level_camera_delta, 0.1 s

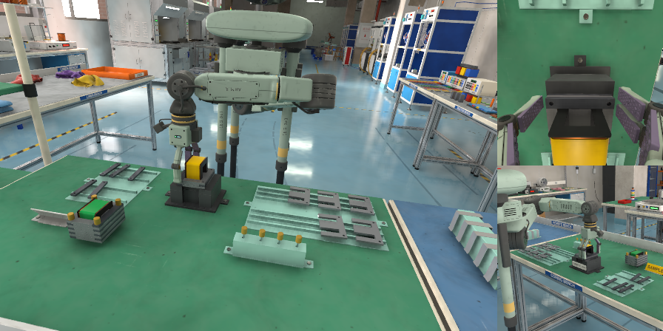R -161 384 768, 0 100 0, 18 0 98, 104. Base. Camera 466, 2 42 91, 100 -6 0

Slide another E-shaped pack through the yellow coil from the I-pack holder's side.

R504488500500500500500 B500500500
